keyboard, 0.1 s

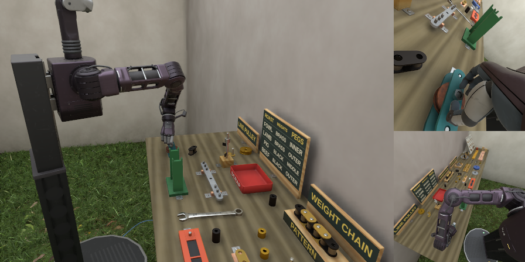R -119 557 1193, 1 100 0, 3 0 -100, 15, tips 14 20 91, 14 58 91, 5 37 62, -8 34 55, -18 33 50. Base. Camera 593, 0 37 93, 100 0 0

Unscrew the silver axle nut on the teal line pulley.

> w1 e11
